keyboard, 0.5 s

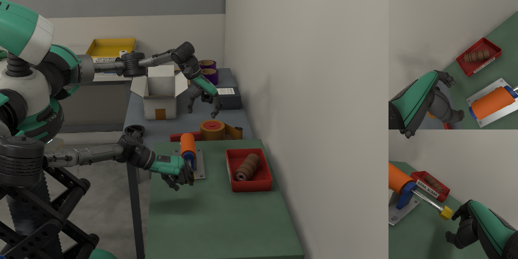R -45 749 1025, 34 94 4, 94 -34 4, 18, tips 15 25 123, 14 71 125, 6 44 67, -10 42 59, -22 41 54. L 19 639 1300, -21 98 0, -98 -21 -5, 67, tips 15 -6 124, 24 -88 125, 6 -88 125, -10 -40 66, -21 -39 60. Camera 819, -1 48 88, 100 1 0

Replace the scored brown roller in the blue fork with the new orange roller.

R> a6 w51 k1 z4 thumb 0 -1 1 index 1 1 0 middle 0 0 4 ring 0 -1 3 little 0 0 2 L> s2
